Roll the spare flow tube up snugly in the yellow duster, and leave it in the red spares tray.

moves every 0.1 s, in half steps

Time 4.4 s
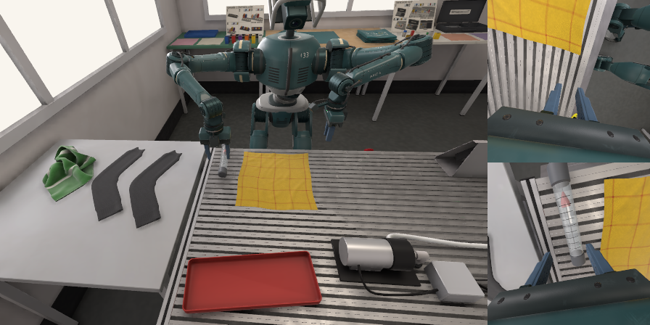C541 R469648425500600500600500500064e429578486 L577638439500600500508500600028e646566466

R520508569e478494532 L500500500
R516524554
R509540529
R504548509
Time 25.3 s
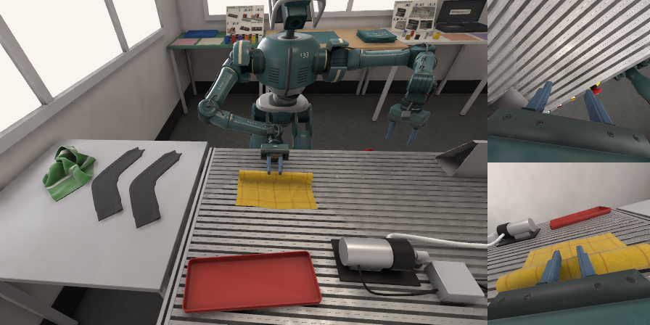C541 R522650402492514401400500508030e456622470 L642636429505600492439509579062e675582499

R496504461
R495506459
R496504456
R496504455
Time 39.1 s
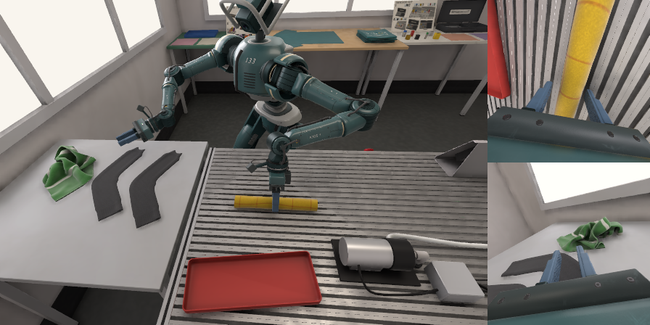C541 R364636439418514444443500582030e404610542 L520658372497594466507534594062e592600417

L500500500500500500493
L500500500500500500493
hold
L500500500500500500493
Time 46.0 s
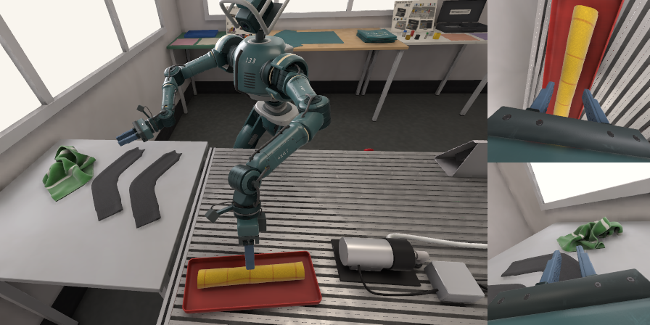C541 R364636439418514444443500582030e404610542 L498643321502591458494542590054e548585398

L494424575
L494422581e549476511
L495428577e538476511
L498454550e519486506
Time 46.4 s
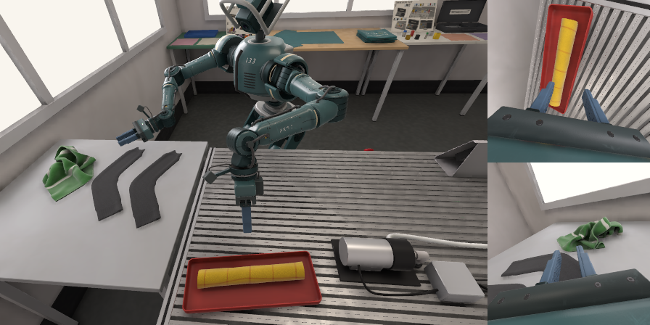C541 R364636439418514444443500582030e404610542 L497628337502590457494543590054e559581401

L501484519e504498500
hold
hold
hold
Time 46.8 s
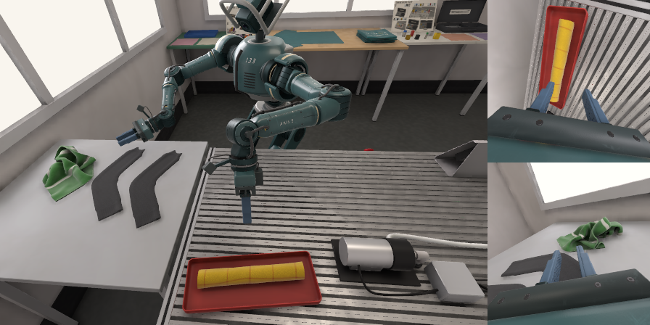C541 R364636439418514444443500582030e404610542 L497626339503591458494542590054e560580401

hold
hold
hold
hold
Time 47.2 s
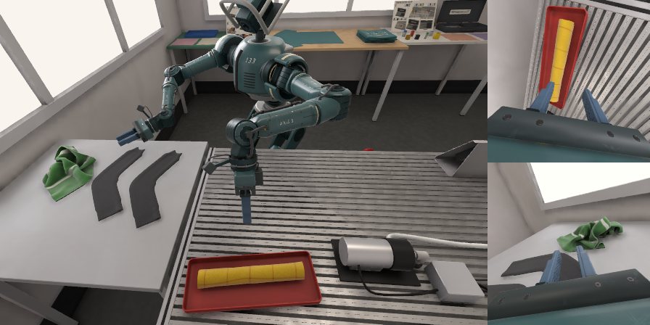C541 R364636439418514444443500582030e404610542 L497626339503591458494542590054e560580401

hold
hold
hold
hold
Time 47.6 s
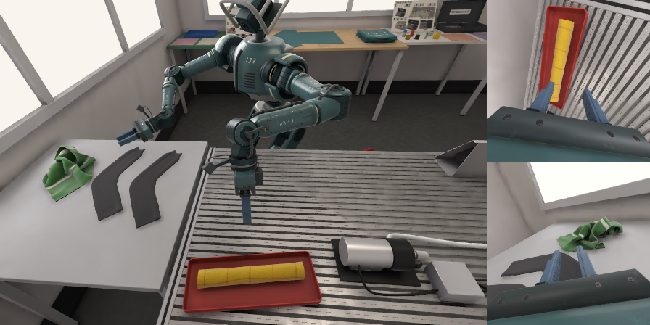C541 R364636439418514444443500582030e404610542 L497626339503591458494542590054e560580401

done
